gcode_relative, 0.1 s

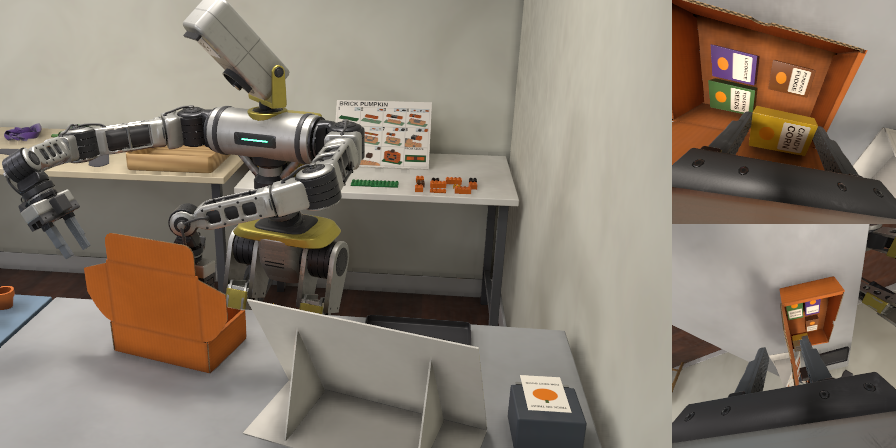R 543 -211 247, -2 55 -84, -100 -4 -1, 45. L 483 30 113, 7 1 -100, -2 100 0, 84. Base. Camera 1627 872 853, -86 -37 -36, -39 92 0

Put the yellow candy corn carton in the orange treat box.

T2 G91 G1 X-0.2 Y0.1 Z-1.0 A0.0 B0.0 C0.0 S74.2
